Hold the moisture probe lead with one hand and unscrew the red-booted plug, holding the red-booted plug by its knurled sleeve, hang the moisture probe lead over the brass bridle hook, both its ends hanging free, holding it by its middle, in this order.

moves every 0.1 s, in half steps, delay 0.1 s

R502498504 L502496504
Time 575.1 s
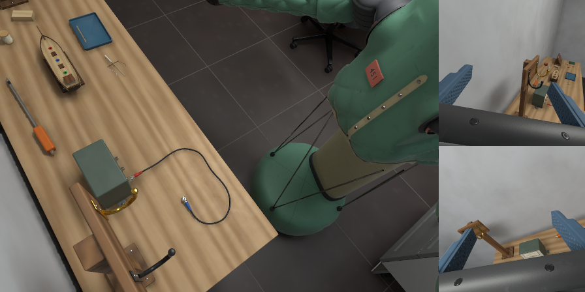C564 R473569410437522426434535566110e523673495 L537579202411507545546519587110e653680191

R502504499 L501502508
R502514495499500498495 L501510517498500496495
R501530487499498494500 L501526532497500493500
R497548477500496491495 L500540550496498491496
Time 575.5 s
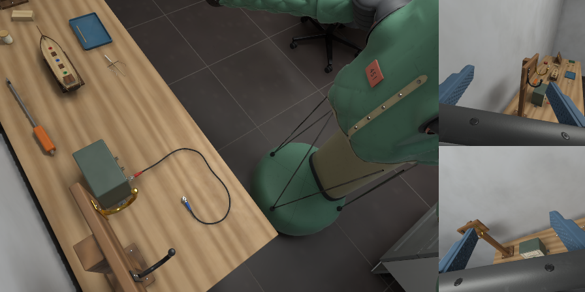C564 R472571408437522426434536566105e523674495 L537581204411509545546519587105e654680191

R494566467500496489500 L499558568496498486500
R494576461499496487495e515554474 L499568577495500485495
R496584456500496485500e516556471 L498574584495500483500
R496584456500494485495 L497574582495498483496
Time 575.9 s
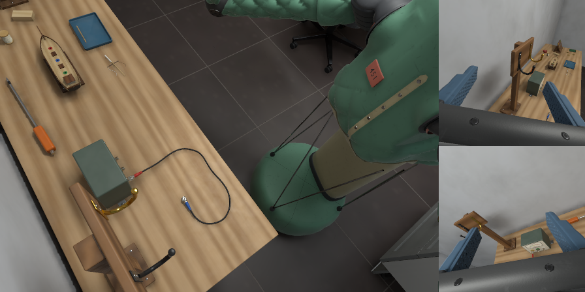C564 R471586400442527424436542564095e526683492 L536595218412519544547517587096e659684192

R496586456500494485500 L498576584495498483500
R495582459500496485495 L499574583495500483495e512506503
R494582457500496485500 L499572581495500483500
R494584457500496485496 L499574581495498483495
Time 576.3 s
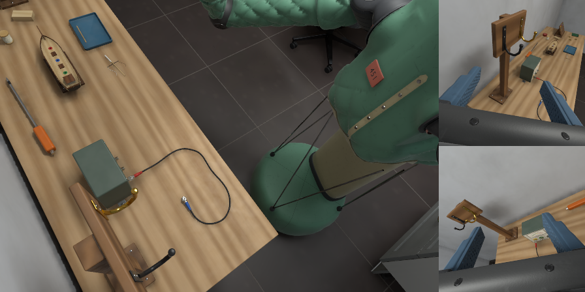C564 R469606390448534422439550562085e531694488 L535612236415532542548514587087e665686193

R496582456500494485500e520548471 L499574581495498483500
R497582458500494485495e521550469 L496574580495500483495
R495582459501496487500e522546471 L491574578495500483500
R493586455501496487495 L490578581494500481496
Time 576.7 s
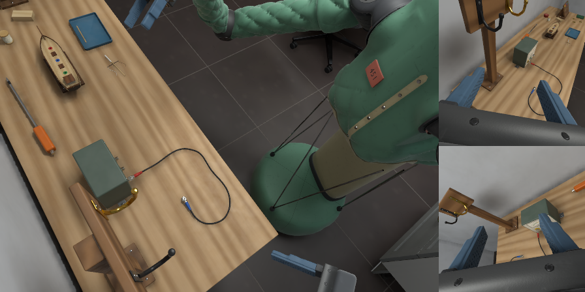C564 R468624380455539420443556559076e535704483 L534629253419545539548511587077e667685193

R494582457500496485500 L488576577495498483500e461504502
R497582458500494485495 L487576575495498483495e449514507
R497582458498494486500 L485574576495500483500e438524514
R496582456500496485495 L485574576495500483495
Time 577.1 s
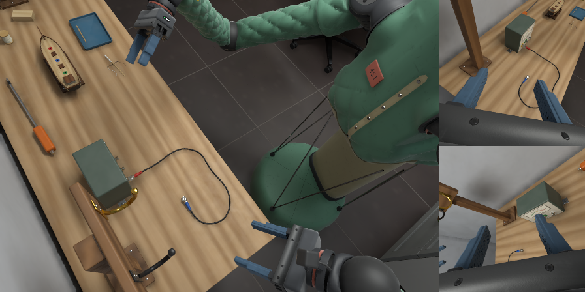C564 R466643370463544418447562557066e540713477 L531647270426557536548509587068e660685193

R496582456500496485500 L485574581495498483500
R495580459501496487495 L484570579495498483496
R497582458500496485500 L485572581495498483500
R495580459500496485495e519532463 L489572579495498483496
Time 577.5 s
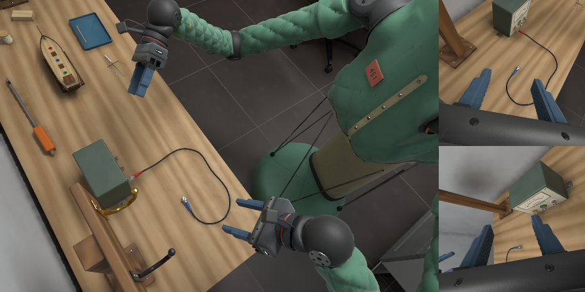C564 R465662359471548417453568556056e545720472 L527663286433567532548506587059e645692198

R496582456499494487500 L495572583495500483500
R496580456499494487496 L501568582495500483495
R496582456500496485500 L509570586495498483500
R496580456501496487495 L515568585495498485496
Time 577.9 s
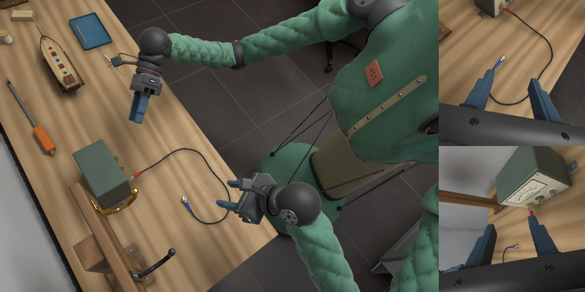C564 R463680350480550416458573554047e550726466 L526680304442576529548503588050e631702208

R495576454500498489500e513522459 L517570584495498485500
R495566454499498494496e512520458 L517572578495498485495
R495564454500498496500e508516459 L510576568497500488500
R493560455501500497497e507514462 L502576554499500492496
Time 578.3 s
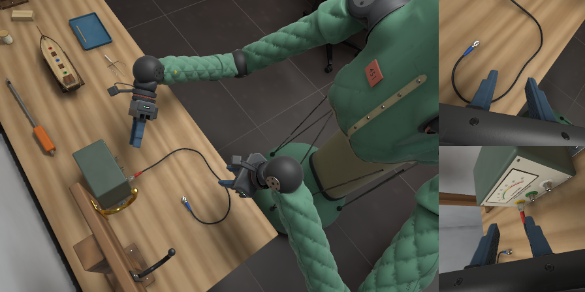C564 R462697339486551415462576552038e553730458 L529696321451583525547501588041e621712220

R494552457 L494570536498500496500
R495546459 L489568525499500498500
R498534470 L490550513
R498522481 L495534509
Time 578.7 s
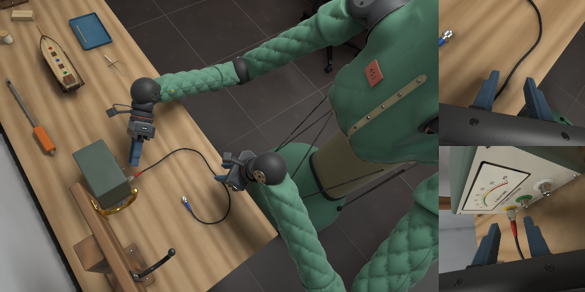C564 R460709330486552415463577553035e554733451 L527712328454585525547500588037e622719226

R500508491 L498514505
L499504503
hold
hold
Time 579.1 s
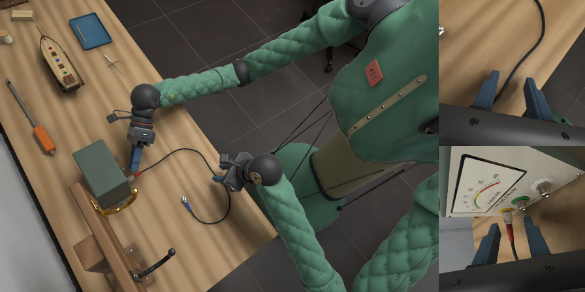C564 R460711328486552416463576553035e555734450 L526715329453585525547500588037e624721228

hold
hold
R501496502 L501496502
R502494504 L502494504
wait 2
R503496501500500500497 L503496501500500500497
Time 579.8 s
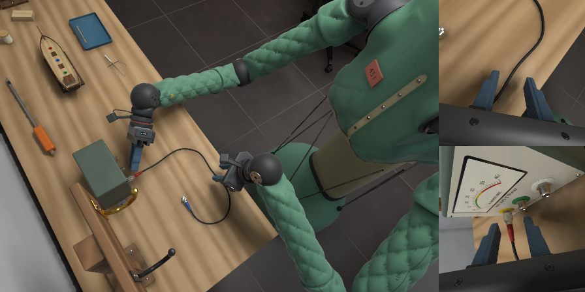C564 R460711328486552416463576553035e555734450 L526715329453585525547500588037e624721228

R501498497 L502500499
R501500493 L500504500
R502500490 L498508501
R501500493 L498508501500500500495
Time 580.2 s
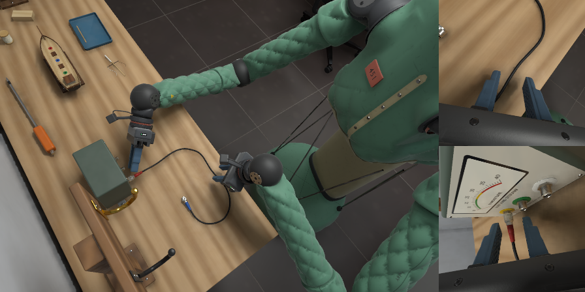C564 R460711327486552416463576553032e555734449 L526716329453585525547500588034e624721227

R501502493 L500508500
R500502491498500501497 L500506500
R502502490 L500506500
R503502492 L498508501498500501497
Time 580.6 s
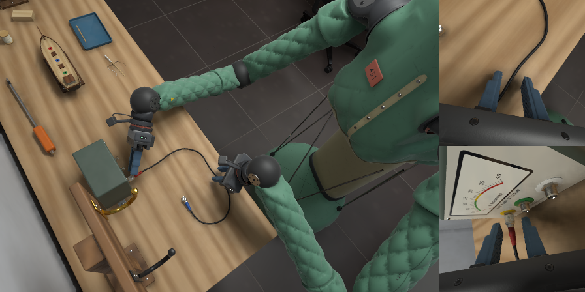C564 R460712325486551415463577553029e555734448 L525718329454585525547500588029e625722227

R501502493 L498508501
R500502491500500500497 L501506502
R500500491 L501504502
R502500490 L501504502
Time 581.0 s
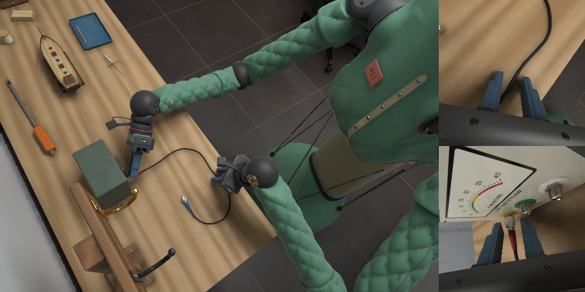C564 R460713323486551415463577552026e555734446 L525720328453585524547500588026e626722227

R503500492 L501504502
R501500493
R500496504 L501498502
hold
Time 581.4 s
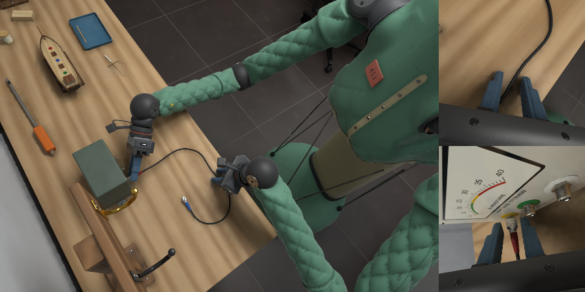C564 R460714321486551415463577552026e555734445 L525721329453585525547500588026e626722228

hold
hold
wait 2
L503498501500500500474
hold
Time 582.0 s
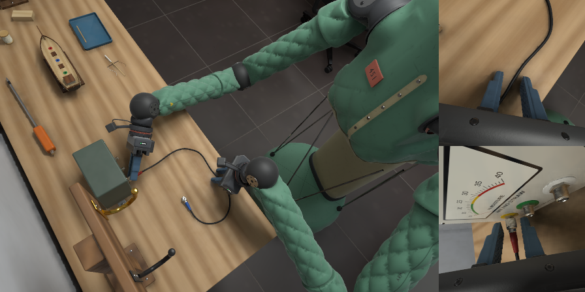C564 R460713321486551415463577552026e555734445 L525721329453585524547500588026e626722228

hold
L500498500
hold
hold
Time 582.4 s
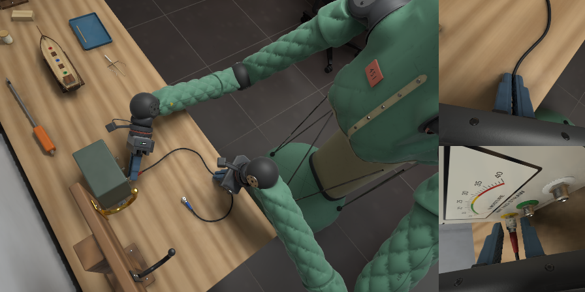C564 R460713321486551415463577552026e555734445 L525721328453585525547500588004e626722227

L507494501
L517490499
L529482496
L540476496
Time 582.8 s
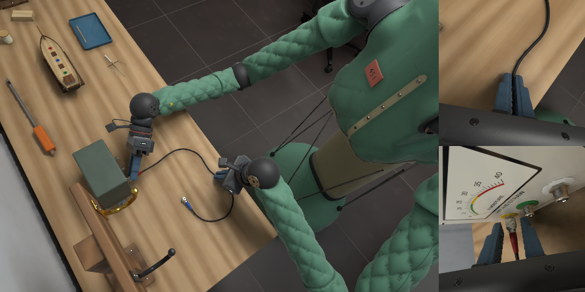C564 R460714321486551415463577552026e555734445 L526720328453585524547500588004e627722227

L541476495
L533480496
L521488497
L509494500
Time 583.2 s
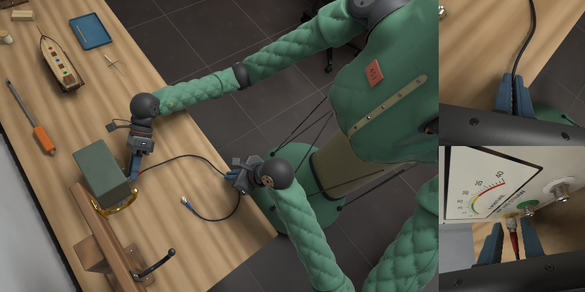C564 R460713321486551415463577552026e555734445 L534715327453585525547500588004e631720224

hold
hold
hold
R504498498500500500497
R502500495
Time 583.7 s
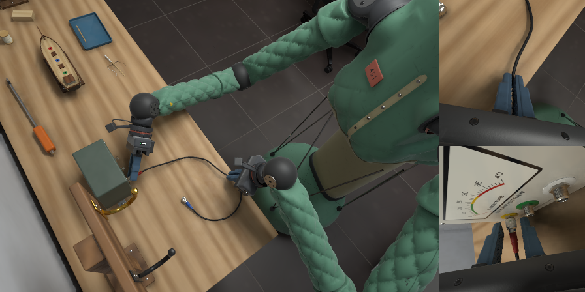C564 R460713321486551415463577552026e555734445 L535715327453585525547500588004e631720223

R502500495
R502498499500500500477
hold
hold
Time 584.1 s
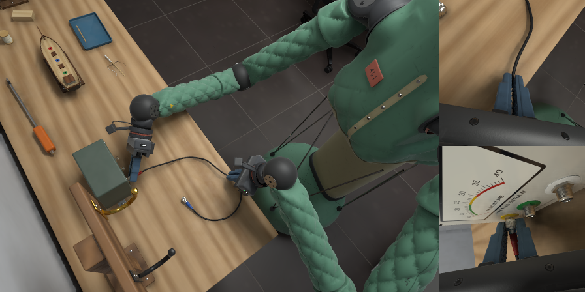C564 R460714320486551415463577553014e555734445 L535715327453585525547500588004e631720223

hold
R503496501501498502500
R501496502510498509500
R501496502522500516500
R501498502535500526500
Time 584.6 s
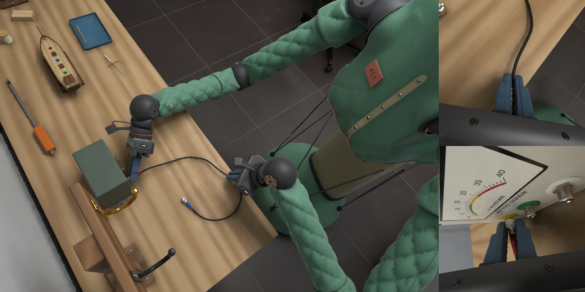C564 R460714320485554417461574555014e553734445 L535715327453585525547500588004e631720223

R502498504542500532500
R502496504545498533500
R502496504545498533500e458464494
R502496504544498531500
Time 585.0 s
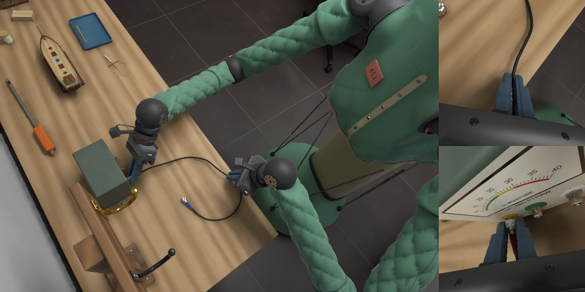C564 R460715321471572437449545574014e545726448 L535715327453585525547500588004e631720223

R503496503544498531500
R503496503545498533500
R503494503544498531500e448448497
R505494502544498531500e426416511
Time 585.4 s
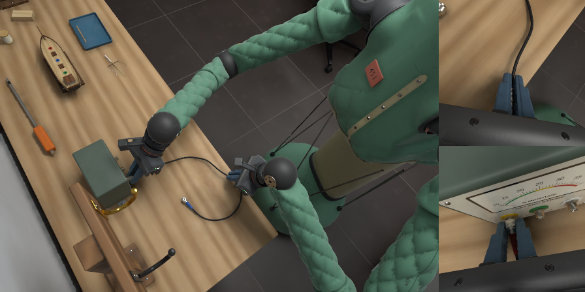C564 R459715321452580463443504582014e536718447 L535715327453585525547500588004e631720223

R505494502544498531500e414392514
R505494502544498531500e412376504
R505494502543498529500e425384487
R507494501541498528500e430382474
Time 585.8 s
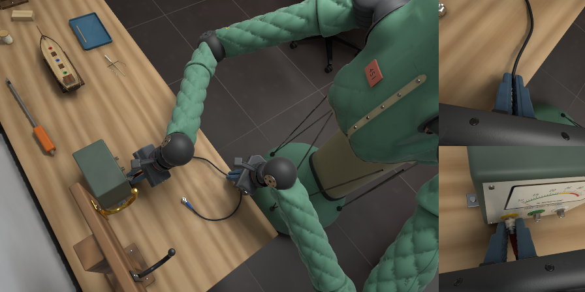C564 R459715322433574490447463576014e519697449 L535715327453585524547500588004e631720223

R507494501538498527500e435376465
R509494500537498525500e441372450
R509494500543498527500e449370433
R509494500541498528500e462388423
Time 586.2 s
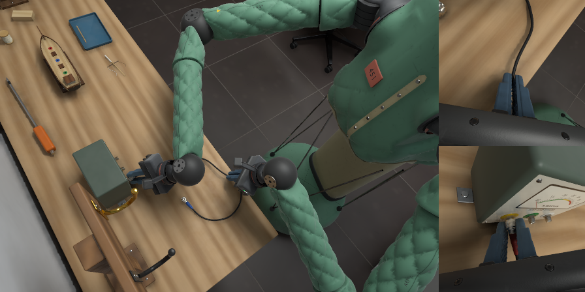C564 R459714323419558510458432561014e505670442 L535715327453585525547500588004e631720223

R509494500534498522500e477418433
R509494500523498514500e489452450
Re496480471
R509496500503500501500
